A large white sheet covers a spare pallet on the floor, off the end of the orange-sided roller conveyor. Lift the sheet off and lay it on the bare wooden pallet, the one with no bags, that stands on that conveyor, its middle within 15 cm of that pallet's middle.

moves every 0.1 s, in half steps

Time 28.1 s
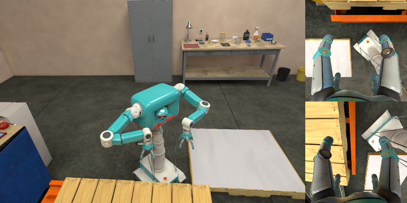C533 R478796523500600501576499565126t500427623i572500623m500572623r428500623e408738506 L556788541500600500423500436126t500573623i573500623m500427623r427500623e600739598

R500498502 L500498502t500499500i499500500m500501500r501500500
R496494500e493534510 Lt500491500i491500500m500509500r509500500
R484488493498500502500e482574525 L500502502500498502500t500488500i488500500m500512500r512500500
R473486490e477588536 L500504504t500489500i489500500m500511500r511500500
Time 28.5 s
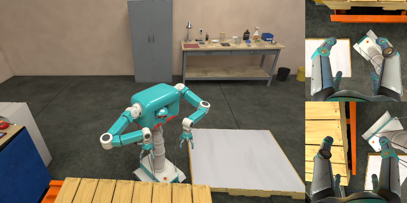C533 R476795522499600500576500565126t500427623i572500623m500572623r428500623e406745508 L556789541499600500424500435113t500563623i563500624m500437624r437500624e600739599

R473486490498500502500e483580537 L502502504500498502500t500491500i489500500m500511500r511500500
R467480486498500504500e493588542 L504504504502496502500t500494500i489500500m500511500r511500500
R452472476496500506500e485570545 L504508506502494502500t500495500i489500500m500511500r511500500
R434466471495502508500e459506535 L503512508502494504500t500495500i489500500m500511500r511500500
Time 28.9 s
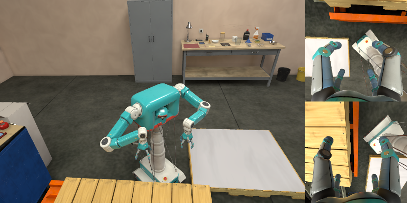C533 R467790517497600498576503565126t500427623i572500623m500572623r428500623e402762517 L556790542498600501426499433093t500555624i551500623m500449623r449500623e601741600

R424458468493500510500e430424523 L505514510502492506500t500494500i489500500m500511500r511500500
R418452466493500510500e414382530 L507518513502492506500t500493500i489500500m500511500r511500500
R417452462493500510500e423386543 L507518511502492506500t500492500i488500500m500512500r512500500
R415452460493500510500e434414553 L507518511504490506500t500491500i488500500m500512500r512500500
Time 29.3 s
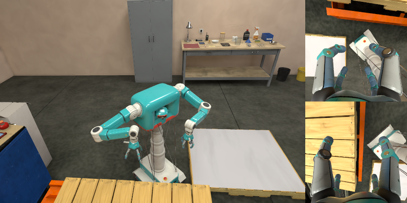C533 R449781509490599494576512564126t500427623i572500623m500572623r428500623e386742525 L558795544493600503430497428072t500547624i539500624m500461624r461500624e603745602

R417452462493500508500e452444555 L507518511504490506500t500491500i488500500m500512500r512500500
R415450462493500510500e456458555 L507518511502492506500t500489500i494500500m500506500r506500500
R413450462493500510500e462468553 L507518511502492504500t500488500i494500500m500506500r506500500
R413450462493500510500e468468550 L507516511502490504500t500487500i496500500m500504500r504500500
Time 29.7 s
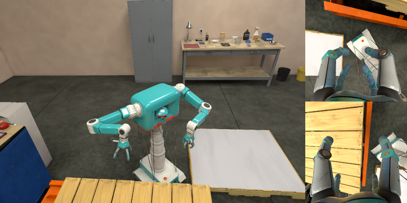C533 R430770501484598489575519564126t500427623i572500623m500572623r428500623e376733537 L560799546488599504436496424050t500534624i530500624m500470624r470500624e605748605

R412450464493500510500 L507518513504490506500t500494498i489500497m500511497r511500497
R414450464491500511500 L507514511502492506500t500498500i498500500m500502500r502500500
R414450464491500511500e481478535 L507518513502490504500t500498500e507510509
R414448466493500510500 L505516510502490504500i503500501m500497501r497500501e509518513
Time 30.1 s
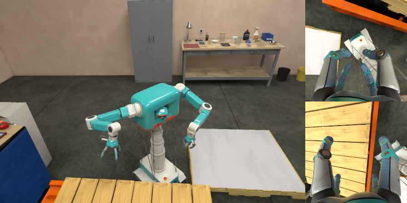C533 R412760493477596484573528563126t500427623i572500623m500572623r428500623e372730546 L561803548484599505442495419041t500529623i526500623m500474623r474500623e607750608

R414446472493500510500 L507514513504490506500
R414446472493502512500 L507516513504490506500
R414444472493502512500e493488518 L507514511502492504500
R416446476491500511500 L505514512502492504500
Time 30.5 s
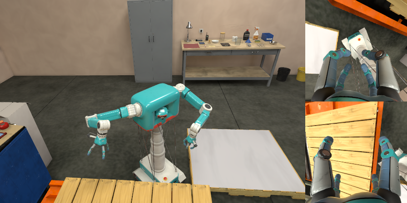C533 R395750487471594480571535561126t500427623i572500623m500572623r428500623e370729550 L562807550480598506447494415041t500527623i527500623m500473623r473500623e609754611

R413444478491500511500 L505514512504490506500
R415444480491500511500 L505514512504490506500
R415440482491500511500 L507514513504490504500
R417440486491500511500 L507512513502490504500
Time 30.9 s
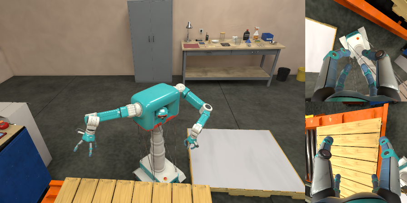C533 R374736482463589473568545558126t500427623i572500623m500572623r428500623e369726552 L564810553475597506454494411041t500527623i527500623m500473623r473500623e610757614

R415438490491500513500 L505514512502490504500
R416436492491500513500 L505514512504490504500
R418434494491500513500 L507512513504490504500
R420434498491500513500e502484498 L507512511502490504500
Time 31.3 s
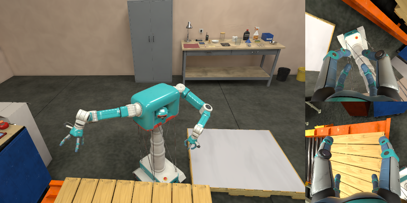C533 R356722480455583468563555555126t500427623i572500623m500572623r428500623e369722553 L565814556472596507462495408041t500527623i527500623m500473623r473500623e611760618

R418434502491500513500e505494488 L505514512502492504500
R418434502491500513500 L505514512504492504500
R420434500489500513500e507486482 L507512513504490504500
R420434502489502513500e509482481 L507510513502490504500
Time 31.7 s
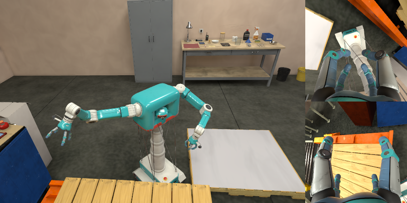C533 R338707480448577462557564551126t500427623i572500623m500572623r428500623e370719550 L567817558468595506468496405041t500527623i527500623m500473623r473500623e613762621

R430440501491500511500e512480479 L505510510502492504500
R438448502493500512500e512480479 L503510510502492504500
R452460501493500510500e512488477 L503506508502494502500
R462468501495500508500e512490479 L504504506502496502500
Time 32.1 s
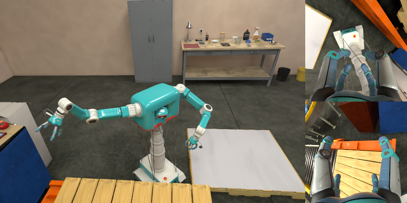C533 R326698480443571459553570548126t500427623i572500623m500572623r428500623e373715546 L567819560466594506473496404041t500527623i527500623m500473623r473500623e613764624

R478480500 L502502504
R492492501 L500500502500498500500
hold
hold
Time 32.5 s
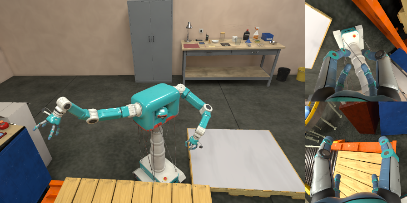C533 R323696480442570458552571547126t500427623i572500623m500572623r428500623e374714544 L568820560465593506475497403041t500527623i527500623m500473623r473500623e614764625

L500496500
hold
R500496500
R500494502 L500494500
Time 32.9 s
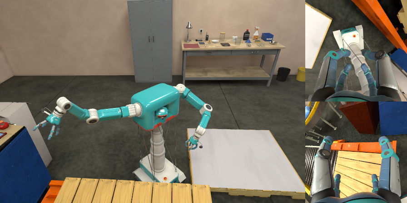C533 R323696480442570458552571547126t500427623i572500623m500572623r428500623e374714544 L568819560465594506475497403041t500527623i527500623m500473623r473500623e614764625

hold
hold
hold
R498498500
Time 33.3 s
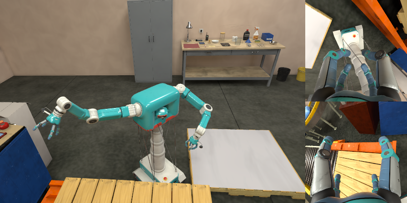C533 R323695480442570458552571547126t500427623i572500623m500572623r428500623e374714544 L568819560465594506475497403041t500527623i527500623m500473623r473500623e614764625

L500502506502498502500
L499512514504494504500e505504510
L500524524505488508500e513500521
L502534534507480513500e520496530
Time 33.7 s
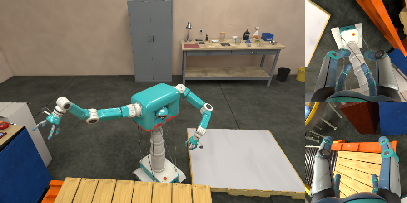C533 R323695480442570458552571547126t500427623i572500623m500572623r428500623e374714544 L568823564460592506481499402041t500527623i527500623m500473623r473500623e615764627

L505544546511472515500e523494540
L506552559515464519500e527494548
L511558571519454521500e530492558
L518564582522446522500e531488566
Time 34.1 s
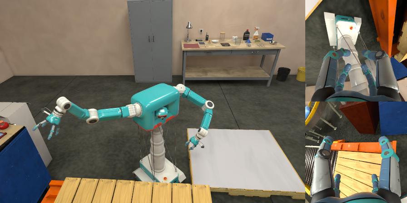C533 R323695480442570458552571547126t500427623i572500623m500572623r428500623e374714544 L569835577446584503510511401041t500527623i527500623m500473623r473500623e621763637

L526564590525436520500e529484572
L535566603529426516500e528480580
L548566614531416514500e526476584
R500498502 L561566621533410508500e520474586
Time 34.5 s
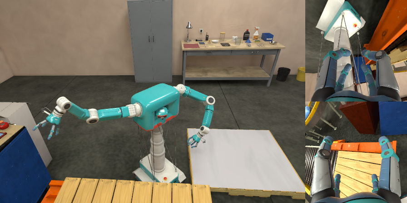C533 R323695480442570458552571547126t500427623i572500623m500572623r428500623e374714544 L578850599439578487560534427041t500527623i527500623m500473623r473500623e627758654

L574564636536404503500e516468587
L583558650536402495500e510464587
L590550667539402487500e506458583
L591540679539404481500e500458578
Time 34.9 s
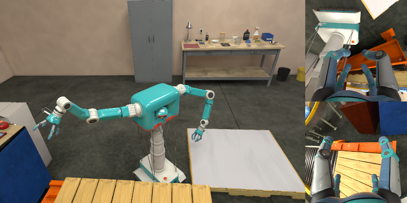C533 R323695480442570458552571547126t500427623i572500623m500572623r428500623e374714544 L598863633460588473591541498041t500527623i527500623m500473623r473500623e630751673

L589528691538410477500
L579512690536420475500
L567496687536428473500
L552484674534438472500
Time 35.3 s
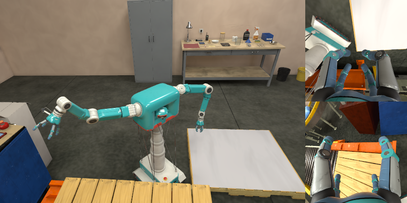C533 R323695480442570458552571547126t500427623i572500623m500572623r428500623e374714544 L615865674493598484579515559041t500527623i527500623m500473623r473500623e628742688

L539478655530450474500
L527478622524462478500
L515480591517472483500
L508484553511484491500
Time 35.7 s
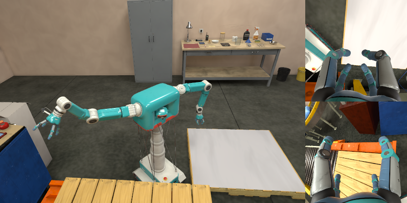C533 R323695480442570458552571547126t500427623i572500623m500572623r428500623e374714544 L621861698510600500561494579041t500527623i527500623m500473623r473500623e626736695

L503492520
hold
hold
hold
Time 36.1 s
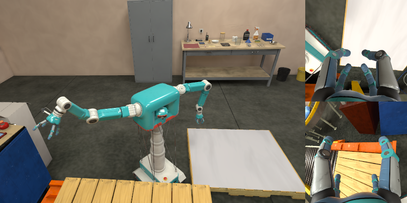C533 R323695480442570458552571547126t500427623i572500623m500572623r428500623e374714544 L622861700510599501560493579041t500527623i527500623m500473623r473500623e626736696

hold
hold
L500500500
hold
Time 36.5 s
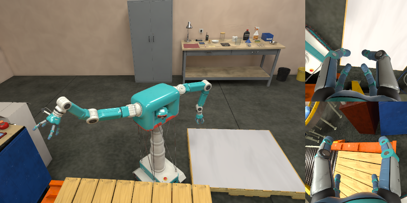C533 R323695480442570458552571547126t500427623i572500623m500572623r428500623e374714544 L622861700510599501560493579041t500527623i527500623m500473623r473500623e626736695

hold
hold
R500500500 L500500500
R500506500e502512496 L500506500e495508510
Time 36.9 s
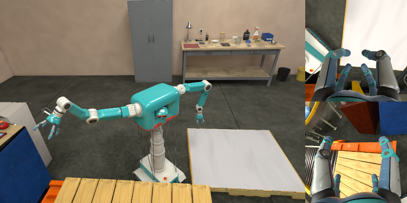C533 R323696480442570458552571547126t500427623i572500623m500572623r428500623e374714544 L622862700510599501561493579041t500527623i527500623m500473623r473500623e626736695

R500516500e502522494 L500516500e493518518
R500526500e502532494 L500526502e493528518
R500536500e500542496 L500536500e493538516
R500544500e498546500 L500542500e493544512
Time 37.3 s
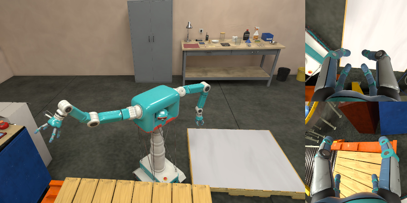C533 R323702480442570458552571547126t500427623i572500623m500572623r428500623e375721543 L622868700510599501560493579041t500527623i527500623m500473623r473500623e625742699

R500540500e500542500 L500538500e495540510
R500538500e502540498 L500538500e497540508
R500540500e502544496 L500540500e497544508
R500540500e502546496 L498542500502500500500e498544506
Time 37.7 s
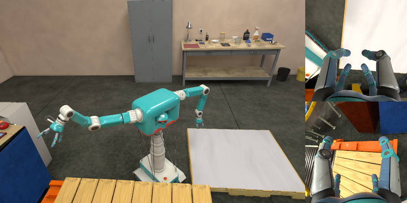C533 R323712480442570458552571547126t500427623i572500623m500572623r428500623e375730543 L621878700510599501560493579041t500527623i527500623m500473623r473500623e624751701

R500536500e502540496 L498536502e498538506
R500534500e502538496 L500534502e498538506
R500530500e502534496 L500528500e500532504
R500532500e502534498 L500530500e500534504
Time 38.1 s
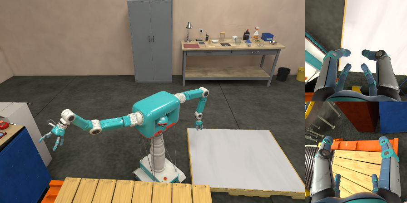C533 R323720480442570458552571547126t500427623i572500623m500572623r428500623e375738542 L621886700510599502560492579041t500527623i527500623m500473623r473500623e623759702

R498536500e502540498 L500536500e500540506
R500538502e502542496 L500538500e498542504
R500534500e502538496 L500534500e500538504
R500536500e502540498 L500538500e500540504
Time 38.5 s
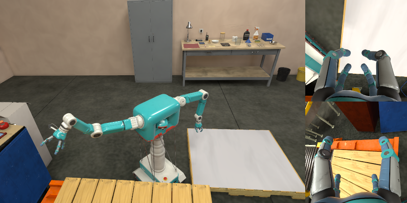C533 R323728480442570458552571547126t500427623i572500623m500572623r428500623e376747541 L621894700510599502560492579041t500527623i527500623m500473623r473500623e623767702

R500538500e502542498 L500540502e498542504
R500534500e502538496 L500534502e500536504
R500532500e502536498 L500532500e500534502
R500532500e502534498 L500530498e500534502
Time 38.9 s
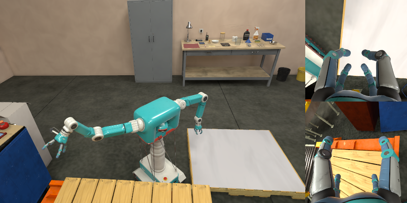C533 R323736480442570458552571547126t500427623i572500623m500572623r428500623e376755541 L621903700510599502560492579041t500527623i527500623m500473623r473500623e623776703

R500532500e504536498 L500532500e500534504
R498538500e504540498 L500538500e498540504
R498540502e502542500 L500540500e498542504
R500536502e502540500 L502536500e498538504
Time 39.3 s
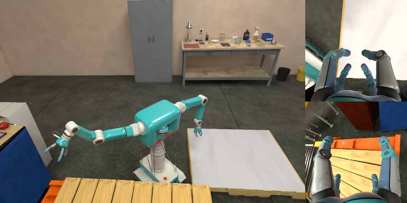C533 R323744480442570458552571547126t500427623i572500623m500572623r428500623e377764540 L621910700510599502560492579041t500527623i527500623m500473623r473500623e623784704

R500530502e502532500 L502528498e498532506
R498524502e506526498 L500522498e498526506
R498514502 L500514500e498518506
R500502500
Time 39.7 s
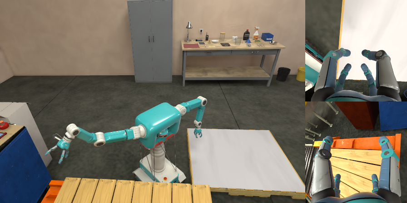C533 R323749480442570458552571547126t500427623i572500623m500572623r428500623e378769540 L622915700510599502560492580041t500527623i527500623m500473623r473500623e622789705

hold
hold
hold
L500500500
R500500500
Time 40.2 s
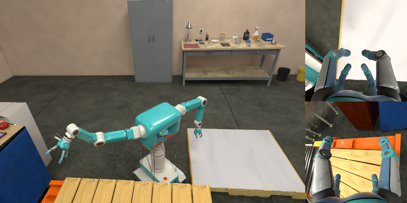C533 R323749480442570458552571547126t500427623i572500623m500572623r428500623e378769540 L622915700510599502560492580041t500527623i527500623m500473623r473500623e622789705

R500506500e498506506 L500506500e498508504
R500516500e500514506 L498516502500502500500e496518506
R500524500e502526502 L498526502e498528504
R502534498e502534502 L500534500e500538502
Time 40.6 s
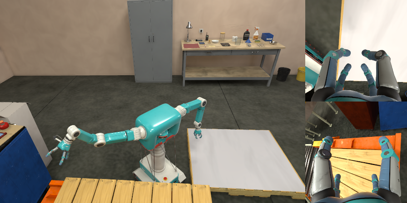C533 R323754480442570458552571547126t500427623i572500623m500572623r428500623e378772541 L621920700510599502561492579041t500527623i527500623m500473623r473500623e622793706

R502542498e502542504 L500542500e500546502
R500550500e500550506 L498552500e500554500
R500550498500500502500e500548506 L500550500500500500500e500552500
R500544498e502542504 L500542500e500546500
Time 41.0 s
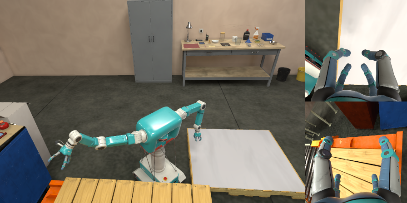C533 R323765480441569458551572547126t500427623i572500623m500572623r428500623e378782542 L621931700510599502561492579041t500527623i527500623m500473623r473500623e622804706

R500540500e504538502 L498540500e502544498
R500542500e504538502 L500542500e502544498
R500546502e504542502 L500546502e502548498
R500544500e504540502 L500544500e502548498
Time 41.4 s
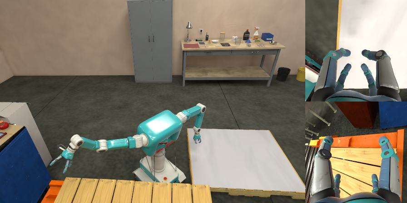C533 R324774480441569458551572547126t500427623i572500623m500572623r428500623e379791542 L621940700510599502561492579041t500527623i527500623m500473623r473500623e622814706

R500542500e506538502 L500544500e502546498
R500542500e506538502 L500542500e502544496
R500544500502500500500e506540504 L500544500e502546496
R500540502e506534504 L500538500502500502500e502542498
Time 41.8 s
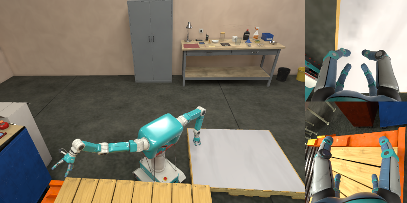C533 R324785479441570459551571548126t500427623i572500623m500572623r428500623e380800543 L621951700510599502560492579041t500527623i527500623m500473623r473500623e623824705

R500540502e506536504 L500540500e502542498
R500538500e506536504 L500540500500500500500e502542496
R498536500e506532506 L500536500e502540498
R498536502e505530508 L500534500e500538498
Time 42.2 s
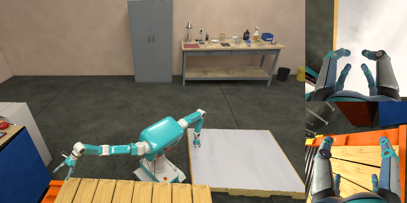C533 R324793479441570459551571548126t500427623i572500623m500572623r428500623e381807544 L621959700509600503560492579041t500527623i527500623m500473623r473500623e623832704

R498538502e505532508 L500538498e500542498
R498534502498500500500e505528508 L500534498e500538498
R498532502e507526509 L500532500e500536500
R498530504e510522507 L502530498498500498500e502532498
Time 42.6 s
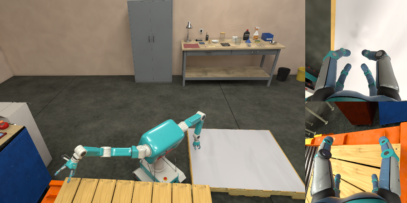C533 R323801480441569458551572548126t500427623i572500623m500572623r428500623e383813546 L621967700510600502560492579041t500527623i527500623m500473623r473500623e623840704

R498522504e512514507 L502522496e502526498
R498510504498500498500e507502511 L502510496e498512502
R498502502e501496510
hold
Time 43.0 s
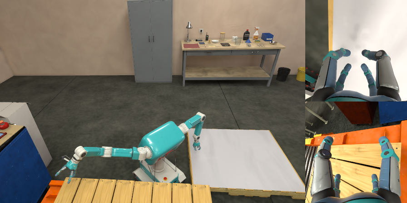C533 R323804480442570458552572547126t500427623i572500623m500572623r428500623e385814548 L622969700510599502560492580041t500527623i527500623m500473623r473500623e623844704

L500500500
hold
hold
L512520501498500504500
L526540502497500510500
